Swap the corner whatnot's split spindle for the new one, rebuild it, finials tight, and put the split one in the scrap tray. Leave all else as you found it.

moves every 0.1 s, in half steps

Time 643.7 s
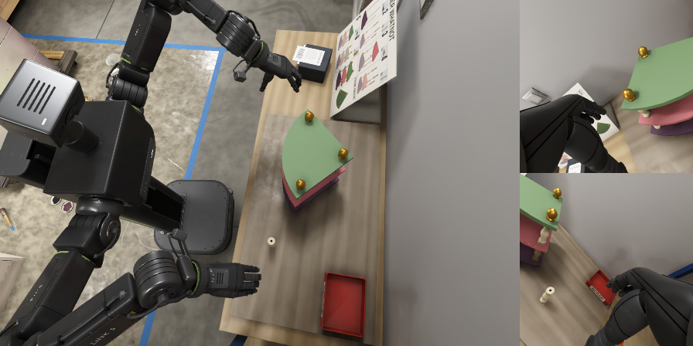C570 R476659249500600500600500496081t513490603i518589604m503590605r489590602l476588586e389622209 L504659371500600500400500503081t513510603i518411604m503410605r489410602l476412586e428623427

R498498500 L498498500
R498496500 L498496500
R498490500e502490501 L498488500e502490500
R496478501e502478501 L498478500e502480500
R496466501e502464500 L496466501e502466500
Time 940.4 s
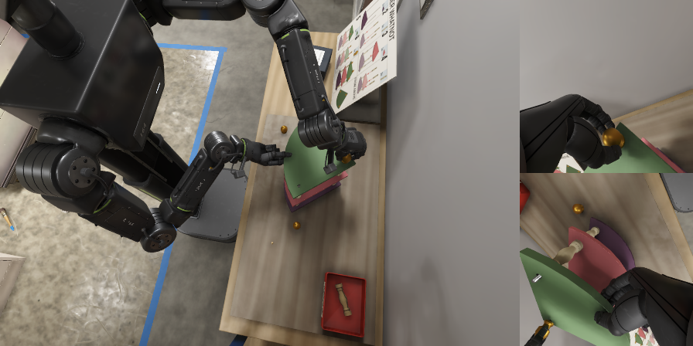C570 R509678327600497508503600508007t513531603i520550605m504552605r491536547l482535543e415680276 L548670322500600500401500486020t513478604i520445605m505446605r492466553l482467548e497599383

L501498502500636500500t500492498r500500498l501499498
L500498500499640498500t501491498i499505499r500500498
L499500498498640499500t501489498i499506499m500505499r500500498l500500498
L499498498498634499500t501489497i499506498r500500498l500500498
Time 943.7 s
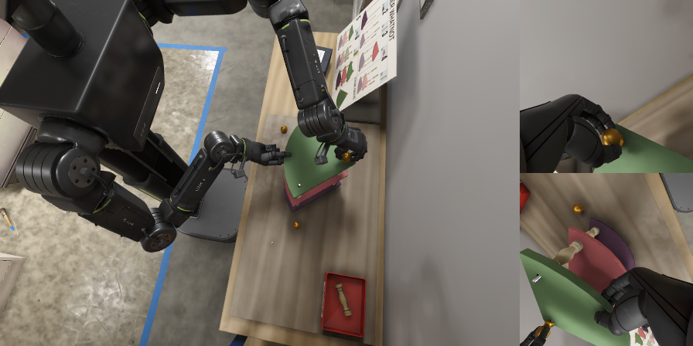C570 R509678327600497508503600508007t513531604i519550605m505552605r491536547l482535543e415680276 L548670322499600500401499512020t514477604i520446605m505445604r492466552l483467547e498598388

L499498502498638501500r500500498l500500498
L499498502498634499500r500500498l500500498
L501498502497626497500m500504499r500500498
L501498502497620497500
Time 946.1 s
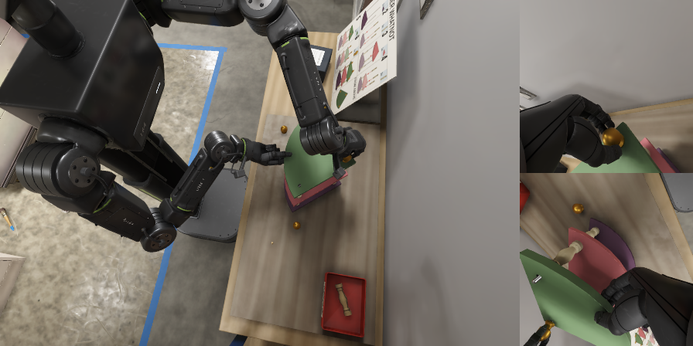C570 R509678327600497508503600508007t513531604i519550605m505551605r491536547l482535543e415680276 L548670322500600500410500457022t513478605i520444606m506443605r491466556l482468550e496600378

Lt500501500i500501500
Lt500495499i499503499m500501499r500500499
L496500501500502500500t501489497i499504498m499502498r500500498l501499499
L496500501500532500500t501486497i499506498m499503498r500500497l501499498e504488522
L499500502500574500500t501489497
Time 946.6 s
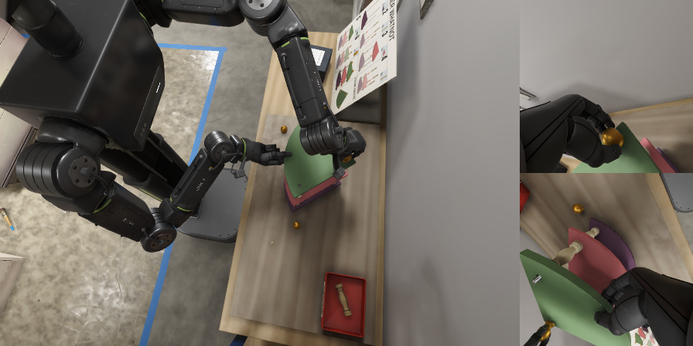C570 R509678327600497508503600508007t513531604i519550605m505552605r491536547l482535543e415680276 L548670322500600500409500458021t513477604i520444606m505444605r491466555l482467549e496600379

L499498504500612500500m500504499r500500497l501500498
L501498504500632500500t500489497i499507498m500505499l500500498e514506608
L501498502498640501500t500488497r500500498
L500498500498642499500r500500498l500500498
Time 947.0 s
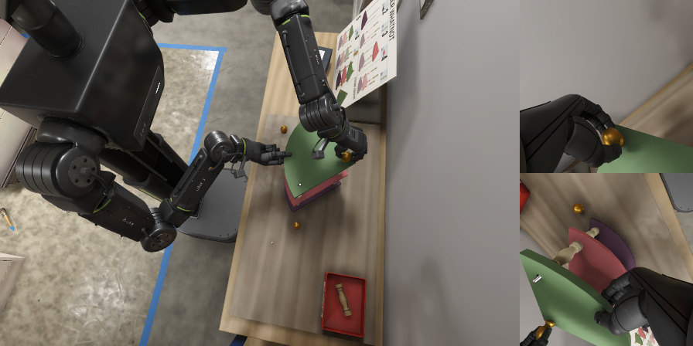C570 R509678327600497508503600508007t513531604i519550605m505551605r491536547l482535543e415680276 L548670322499600501403499523020t514477604i520445605m505445605r491466551l482467546e498599393

L498498501498636499500r500500498
L500498500497630497500r500500498l500499498
L500498500497624497500
L500498500495626497500
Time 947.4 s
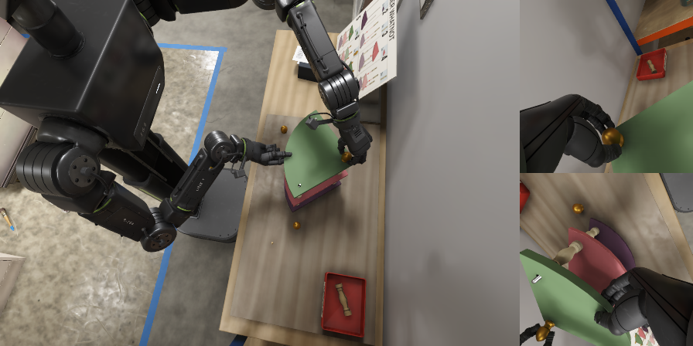C570 R509678327600497508503600508007t513531604i519550605m505552605r491536547l482535543e415680276 L548670322499600502436498577020t513477604i520445605m505445605r492467550l482466545e498605402

L500498500496620499500t499488497r500499498l500499499
L498498501494586500500
L496498501496536499500t499492498i499505499m500502499r500500499
L497498503498466499500t500498500i500501500m500501500r500501501e502474520
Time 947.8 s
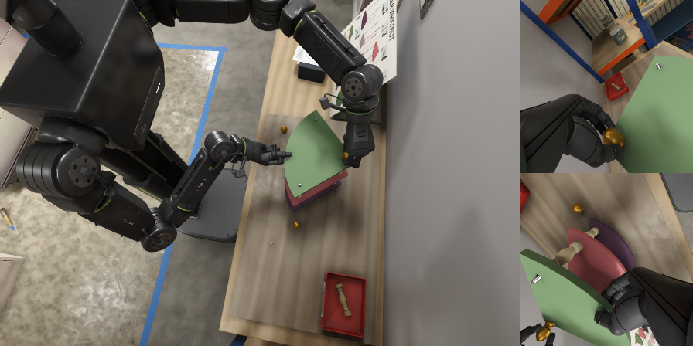C570 R509678327600497508503600508007t513531604i519550605m505552605r491536547l482535543e415680276 L548670322500600500489500599020t514477604i520445605m505445605r492466548l481465543e498615399

L497498503500414500500t500501500i500499500m500499500l500501501e504426530
L495498504498388501500t500502500i500499500m500499500
L493500504496384501500t500502500i500498500m500498500e502410491
L492498502496380501500t500502500i500498500m500497500e499446482
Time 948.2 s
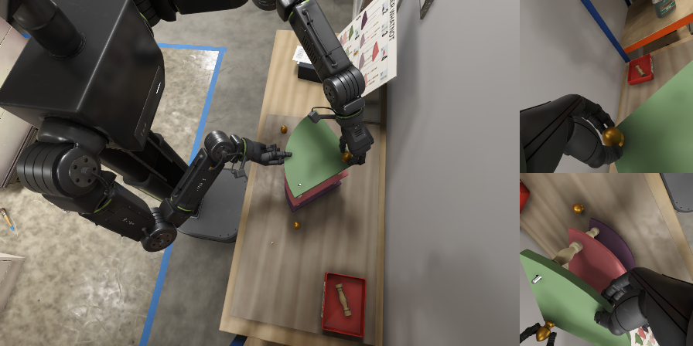C570 R509678327600497508503600508007t513531604i519550605m505552605r491536547l482535543e415680276 L548670323500600501444499583024t513479605i520442606m505443605r492467549l481466544e498602402

L494498500498372501500t500506500i500493500m500493500r500500501l501500501
L498496499498362499500t500507500i499492500m500491500r500500502l501501502
L499494498499358496500t499500500i499498500m500498500r500499504l501502503e499504415
L499494498499358496500t499499500
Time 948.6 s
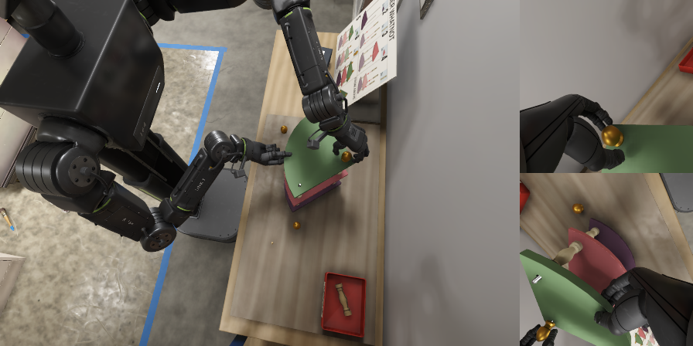C570 R509678327600497508503600508007t513531604i519550605m505552605r491536547l482535543e415680276 L548671323499600500403499525037t513485605i520435606m505435605r492467551l482467546e498599395

L499496496499360498500t499497500i500502500m500501500r500499505l500500504e486512385
L495496497499388498500t500494500i500506500m500505500r500500503e484508400
L496498499502428499500i501506500
L494496500502466499500t500495500i500507500m500505500e491496459
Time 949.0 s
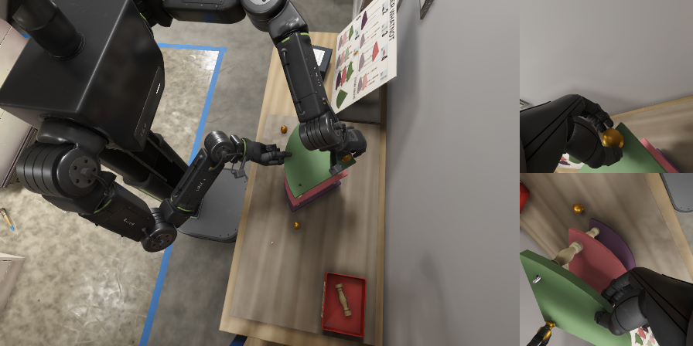C570 R509678327600497508503600508007t513531604i519550605m505552605r491536547l482535543e415680276 L548670323500600499406500466028t513480605i520440606m505439605r492466555l482467550e497600380

Lt500500499i500507500m500505500
Lt500501500i500507500m500505500
Li500502499m500505500
Lm501505500
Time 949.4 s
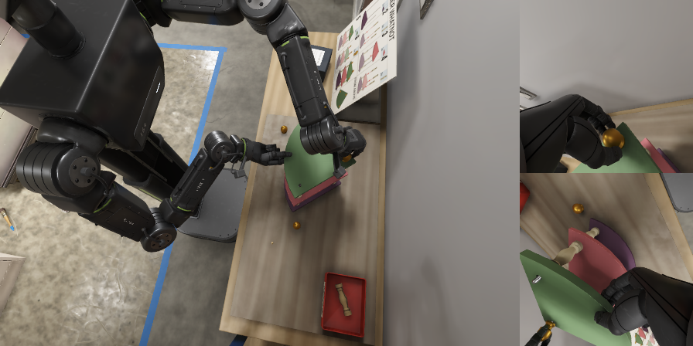C570 R509678327600497508503600508007t513531604i519550605m505552605r491536547l482535543e415680276 L548670323500600500410500457022t512480605i520445606m505445606r492466555l482467550e496599378

Lt501496499i499506498m500502499
L496500501500514500500t501491498i499508498m500503498r500500499l500500499
L498500501500552500500t501487497i499510498m500505497r500500497l501500498
L498500501500594500500
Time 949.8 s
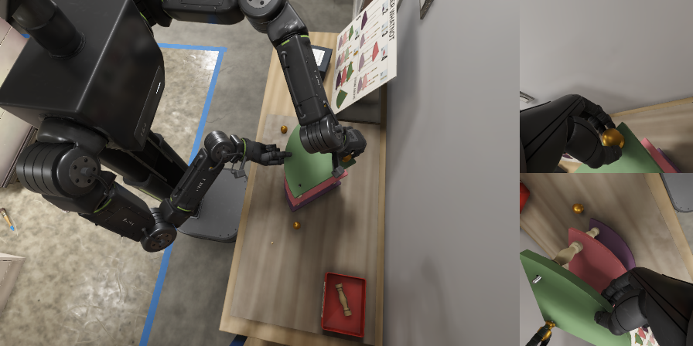C570 R509678327600497508503600508007t513531604i519550605m505552605r491536547l482535543e415680276 L548670323500600500407500464020t513479604i520446606m505446605r492466554l482467549e496599380

L498498501500624500500t501491498i499508498m500504499l501500498
L499498502500636500500r500500498l500500498
L499498502498640501500t501489498i498508498r500500498
L498500501498640501500t501488497i498509498m500504498r500500498l500500498
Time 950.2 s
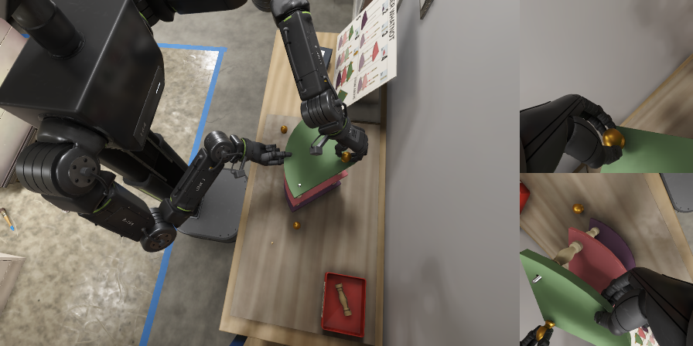C570 R509678327600497508503600508007t513531604i519550605m505552605r491536547l482535543e415680276 L548670322499600501403499524020t513479605i521447606m505447605r492466552l482467547e498598395

L498498501498634499500t500488497r500500498
L498498501497626497500i498510497r500500498l500499498
L501498502497624497500r500500498
L499498502496626499500r500499498l500499498
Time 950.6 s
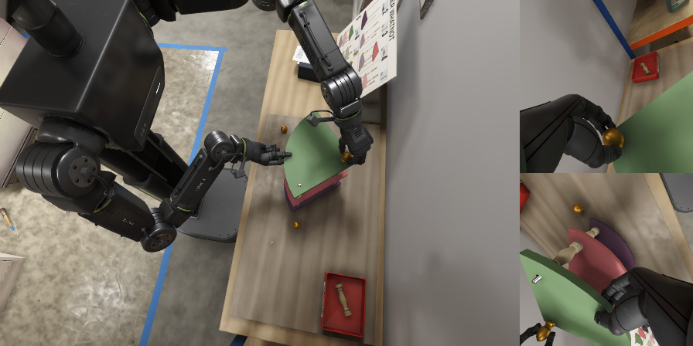C570 R509678327600497508503600508007t513531604i519550605m505552605r491536547l482535543e415680276 L548670322500600502450498587020t513478604i520446606m505446605r492466549l482466545e498606402

L497498503496604499500
L497498503t500490497i499509497m500504499
L497498503496500501500t500495499i500504499m500502500
Rt502516493 L495498504500436500500t500501500i500499500m500499500r500501501l500500501e502454529
